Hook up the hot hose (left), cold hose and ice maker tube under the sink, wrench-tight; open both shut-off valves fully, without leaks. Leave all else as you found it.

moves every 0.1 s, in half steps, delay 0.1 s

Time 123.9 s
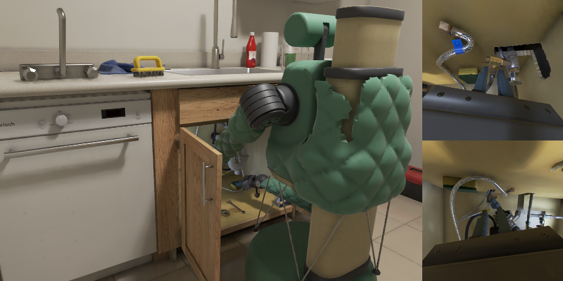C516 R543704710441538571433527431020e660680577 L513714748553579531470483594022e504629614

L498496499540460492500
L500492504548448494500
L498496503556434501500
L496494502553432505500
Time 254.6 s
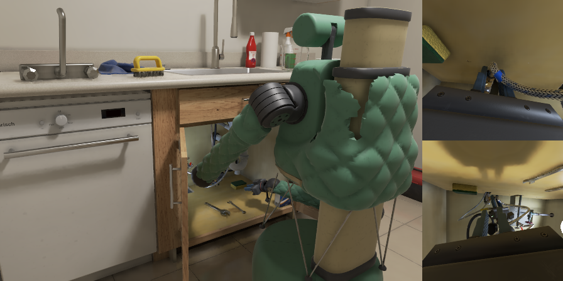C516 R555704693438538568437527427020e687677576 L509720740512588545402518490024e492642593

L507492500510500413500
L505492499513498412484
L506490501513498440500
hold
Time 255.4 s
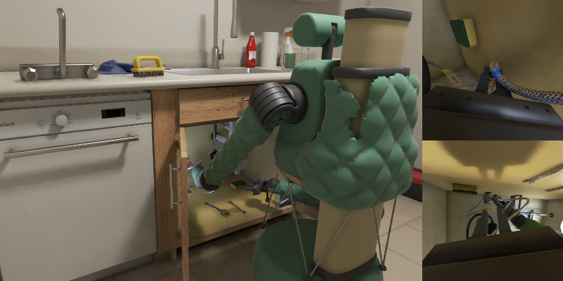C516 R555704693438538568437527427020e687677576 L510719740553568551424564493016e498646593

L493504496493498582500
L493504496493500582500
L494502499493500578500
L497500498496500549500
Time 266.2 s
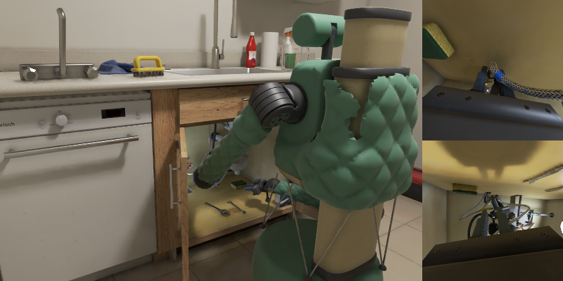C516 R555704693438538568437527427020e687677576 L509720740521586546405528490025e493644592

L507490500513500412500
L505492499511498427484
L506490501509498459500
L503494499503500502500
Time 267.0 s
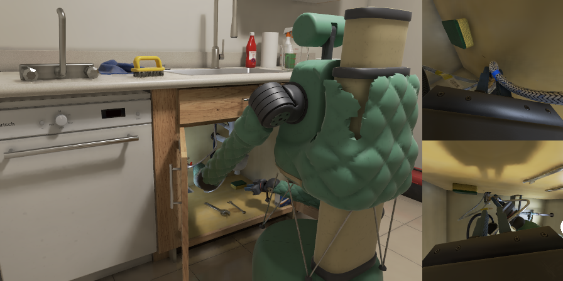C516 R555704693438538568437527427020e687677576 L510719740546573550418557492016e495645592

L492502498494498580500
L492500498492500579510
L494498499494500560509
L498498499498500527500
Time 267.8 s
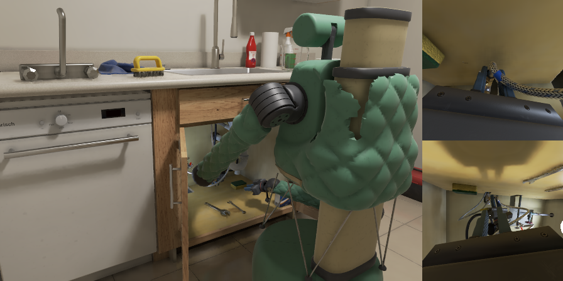C516 R555704693438538568437527427020e687677576 L508720740499590545401504489025e491641594

L509492501509502415500
L507492500512500414500
L507490500514498415485
L505492499510498436500
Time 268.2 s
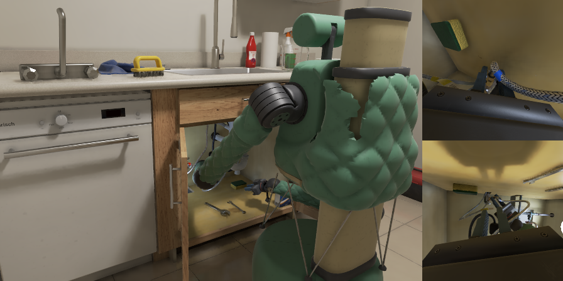C516 R556704693438538568437527427020e687677576 L510720741548573549419559492024e495644593

hold
L500500500501500517500
L497502498496498556500
L494504499494496576493
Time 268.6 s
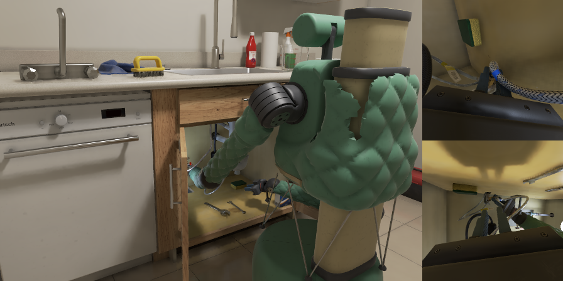C516 R555704693438538568437527427020e687677576 L510719741562559552434575495016e499645595

L493504496493498582500
L493502496494500580500
L493502496494500580500
L492500498493500578500
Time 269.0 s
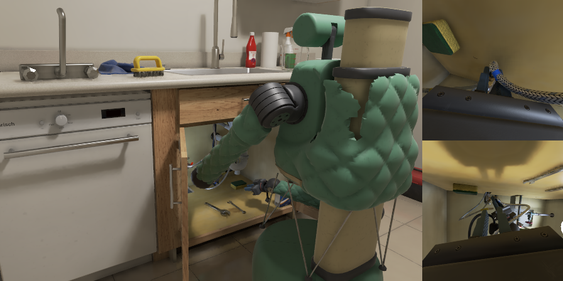C516 R556704693438538568437527427020e687677576 L509720740518586548404525490016e490642592

L495500497496500554500
L498498499
L497498498499500502500
hold
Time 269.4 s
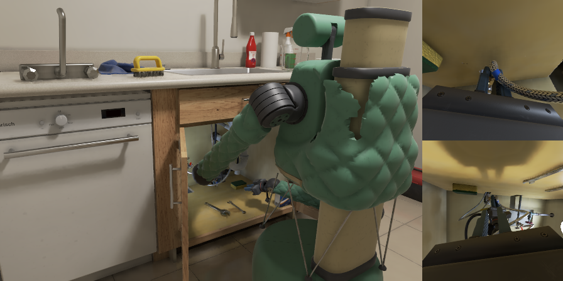C516 R555704693438538568437527427020e687677576 L508720740485588545401488489016e492640596

hold
hold
hold
hold
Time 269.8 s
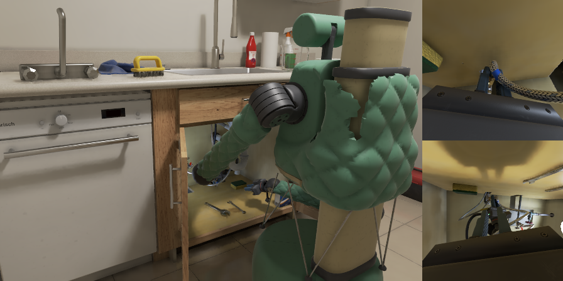C516 R555704693438538568437527427020e687677576 L508720740485588545401488489016e492640596

hold
hold
hold
hold
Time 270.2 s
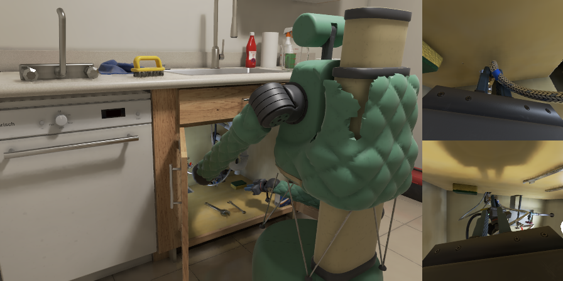C516 R555704693438538568437527427020e687677576 L508720740485588545401488489016e492640596

L498498499500500500510
L499500497501500494509
L502500497501500468500
L504500498500500437500
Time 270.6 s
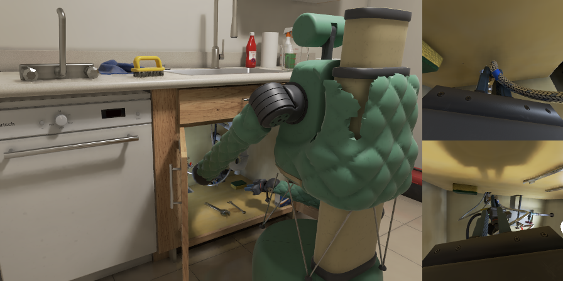C516 R555704693438538568437527427020e687677576 L508720740486588545401490490017e492640596

L507496500505500419500e516524482
L507492500509502412500
L508494498512502411500
L506490501513500412500
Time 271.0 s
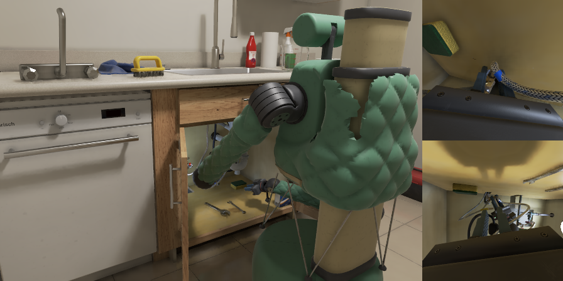C516 R555704693438538568437527427020e687677576 L509720740530583547408539491024e493644592

L507492500512498421485
L507492500508498451500
L503494499504498489500
L498500499500498528500
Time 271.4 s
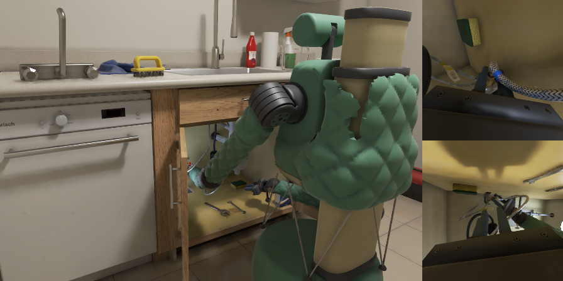C516 R555704693438538568437527427020e687677576 L511719741566555552438579495016e501645597

L497502498497498552500
L495502497494498569500
L492502498493498573500
L494502499495498570500
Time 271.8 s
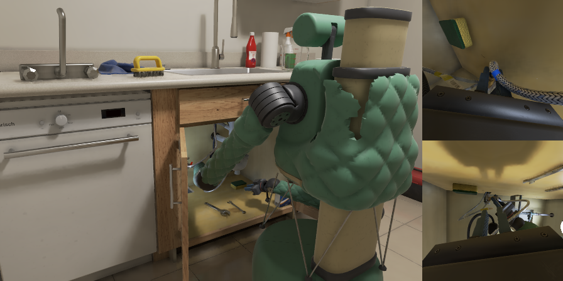C516 R555704693438538568437527427020e687677576 L510719741544575550417554492016e495645592

L495500497495500558500
L497498498498500531500
hold
hold
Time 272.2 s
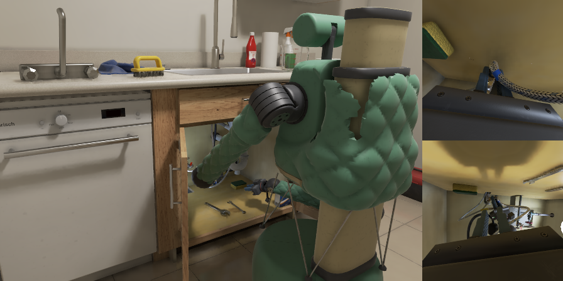C516 R555704693438538568437527427020e687677576 L509720741511588547402518490018e491642593

hold
hold
Le523516497
Le544530494
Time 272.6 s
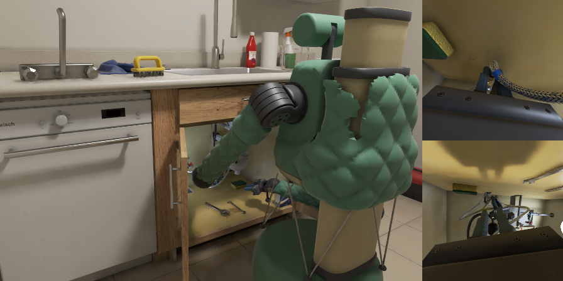C516 R555704693438538568437527427020e687677576 L509720741511588547402518490018e491642593

Le556536492
Le560534494
Le560532497
Le562530498
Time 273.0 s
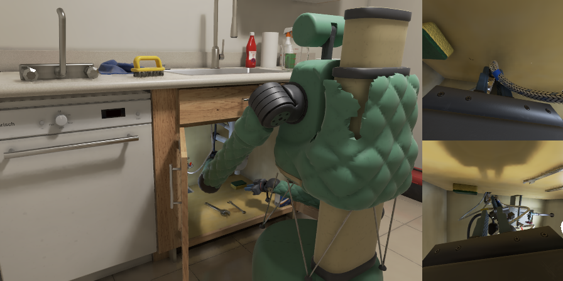C516 R555704693438538568437527427020e687677576 L509720741510588547402517490018e500649591

Le563526500
Le563522503
Le549514504
hold
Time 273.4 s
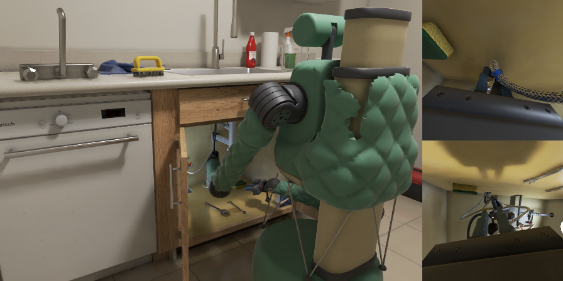C516 R555704693438538568437527427020e687677576 L509720741510588547402517490018e512654590

hold
hold
L499498497500500500510
L499498497500500500507
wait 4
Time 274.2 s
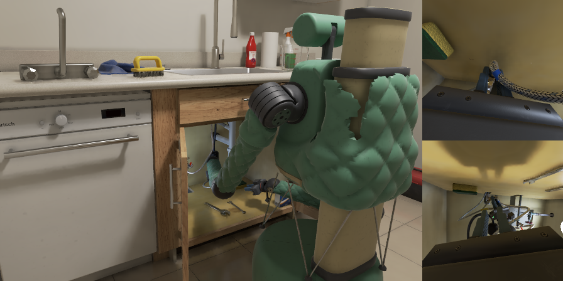C516 R555704693438538568437527427020e687677576 L509720741510588547402517490018e515655591

hold
hold
L499488495
L498472487
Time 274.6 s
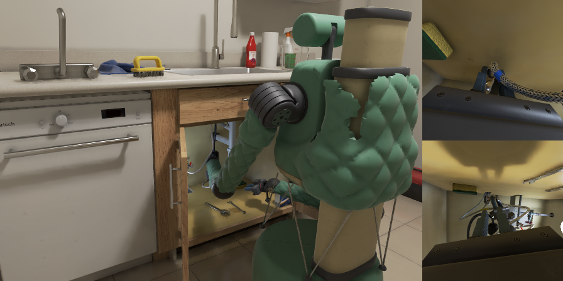C516 R555704693438538568437527427020e687677576 L509720740510588547402517490024e515655590

L497456470504498500500
L497446454508496498500
L498444441511494497500
L502444436513494498500
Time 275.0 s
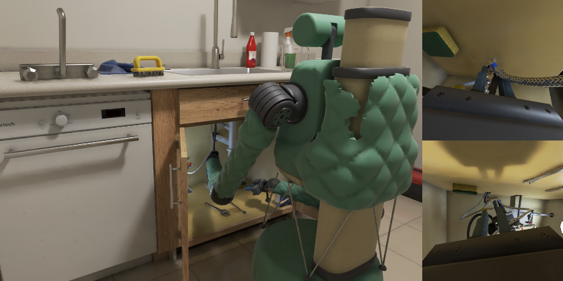C516 R555704693438538568437527427020e687677576 L508712734510586550402518489024e514659583

L497446431513494498500
L494448429510494499500
L491448429507496500500
L488450430505498503500
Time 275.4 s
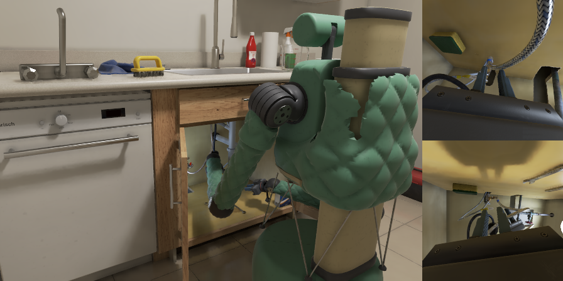C516 R555704693438538568437527427020e687677576 L507702720507581558403518486025e512666566

L486450431505500503500
L485450432505500503500
L485456440503500502500
L490466454503500502500
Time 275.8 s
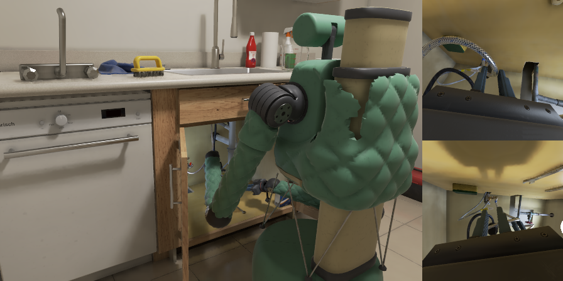C516 R555704693438538568437527427020e687677576 L504692706504579561402516486025e509670551

L492476467
hold
L499494497
hold
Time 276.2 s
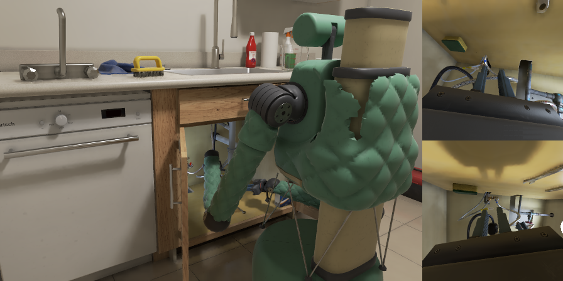C516 R555704693438538568437527427020e687677576 L503688701504579562402516486025e507670544

hold
hold
hold
hold
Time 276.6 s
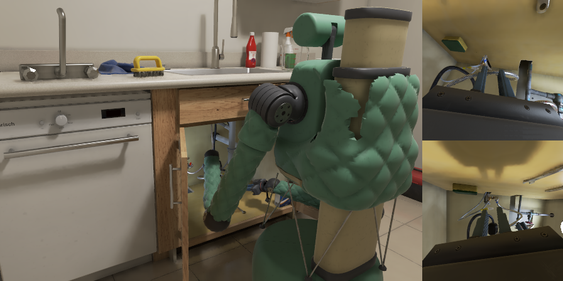C516 R555704693438538568437527427020e687677576 L503688701504579561402516486025e507670544

hold
hold
hold
hold
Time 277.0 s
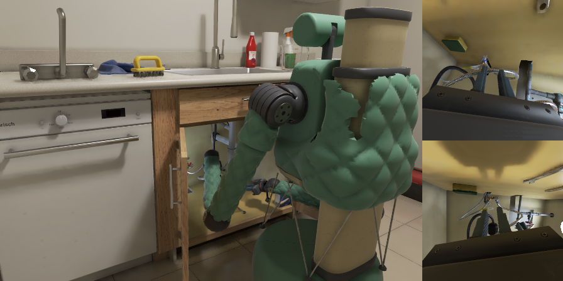C516 R555704693438538568437527427020e687677576 L503688701504579561402516486025e507670544

L496494479505498503500
L494492456510494506504
L491492429515492509500
L491490418520492510509
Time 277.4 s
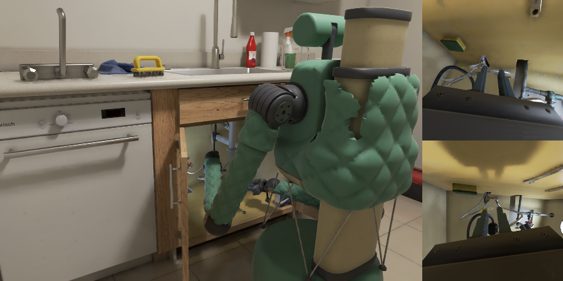C516 R555704693438538568437527427020e687677576 L502687695500576565402514484025e507671538

L486492410521492512500
L486494407520492514508
L486496407518490516500
L486500407516490516507
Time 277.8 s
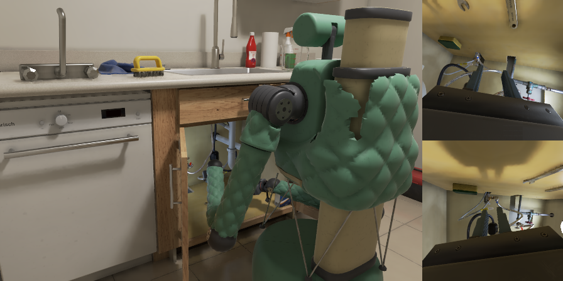C516 R555704693438538568437527427020e687677576 L500686676490566575402507480042e511674515

L484500406515490518500
L483500408515488518508
L485502405516488519500
L486500410516490516504
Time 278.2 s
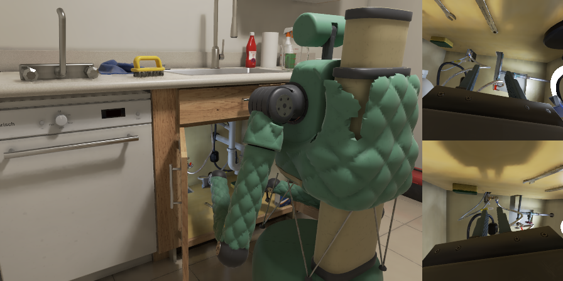C516 R555704693438538568437527427020e687677576 L496686656476555580404498472056e520673492

L489500426512490514500
L492498444509492512500
L495500466
L497498489503498502500
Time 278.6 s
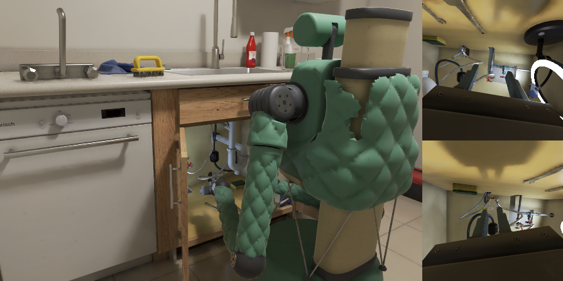C516 R555704693438538568437527427020e687677576 L494687642466546582406491467060e532670474

hold
hold
B500501500
B499510500
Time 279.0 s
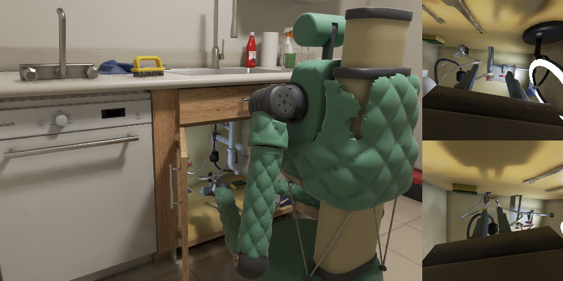C516 R555704693438538568437527427020e687677576 L494687641466545582406491466060e534670473

B498524500
B497535500
B496536500
B497525500
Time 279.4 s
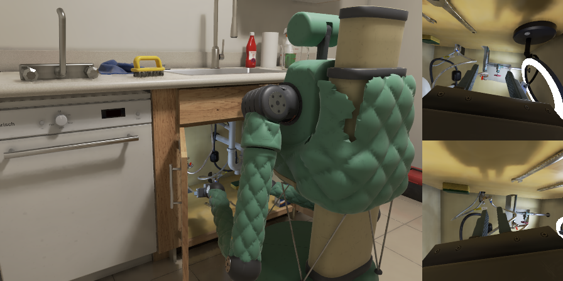C516 R547704686438538568437527427020e680677571 L485687635466545582406491466060e527670468

hold
L503496502499500502500
hold
hold
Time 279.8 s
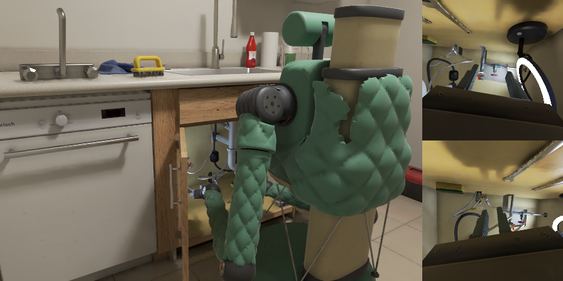C516 R544704684438538568437527427020e675677567 L482687633466545582406490466060e522670464

R488504488485498498500
R477514477468498495504
R463520464451496492500
R456526453441496490507
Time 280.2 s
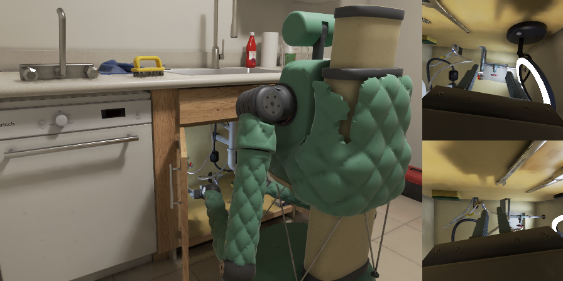C516 R540706681438549561438518423020e675677572 L482687632466545582406491466060e522670464

R453526446435494488500
R452526443433494487503
R448524447434496481500
R444520450438498474506
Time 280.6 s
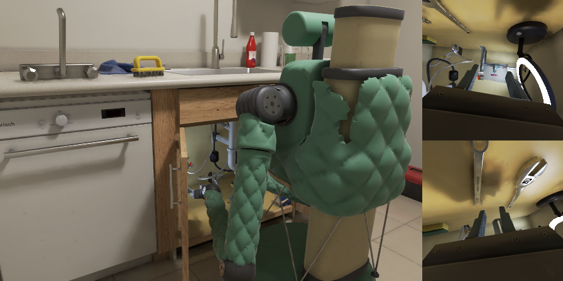C516 R531712670442576530441487421030e670678585 L482687632466545582406491466060e523670464

R438514463448502462500
R439508477460506450505
R437500488472508439500
R445496495482506438503
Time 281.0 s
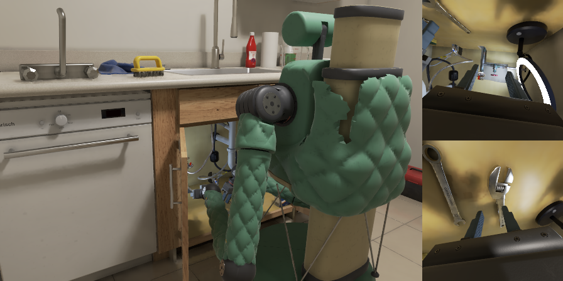C516 R518716663468595503433480429041e646679596 L482687632466545582406491466060e523670464

R453492500488504446500
R467492501492504460500
R481494500496504476500
hold
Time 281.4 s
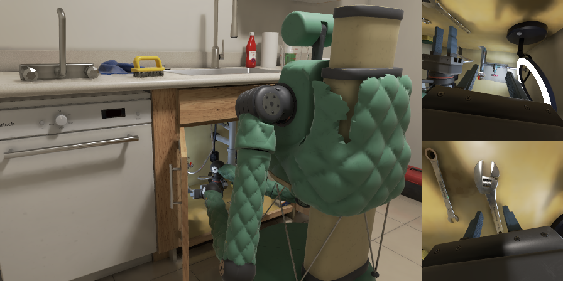C516 R510715662502600495427499432044e621674608 L482687632466545582406491466060e523670464

R498496499499500497500
hold
hold
hold
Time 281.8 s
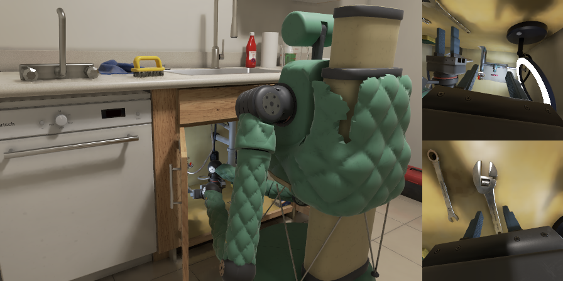C516 R509715662505600495427500432044e617673609 L482687632466545582406491466060e523670464

hold
hold
hold
R502498501
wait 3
R502510501
R502526501
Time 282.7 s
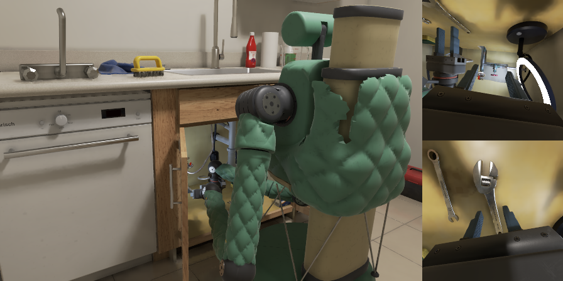C516 R509715662505600495427500432044e618673609 L482687632466545582406491466060e523670464

R502536501500498500500
R502536501
R502528501
R502522501
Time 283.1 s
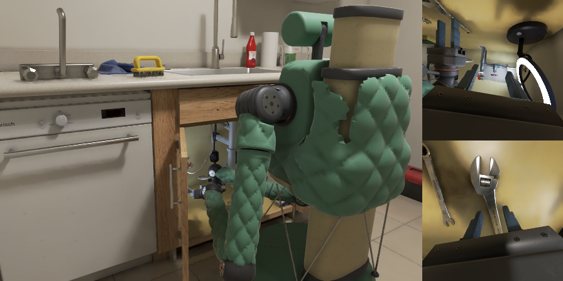C516 R509722663505600495427500432044e618674609 L482687632466545582406491466060e523670464

R500514500
R500510500
R500504500
hold
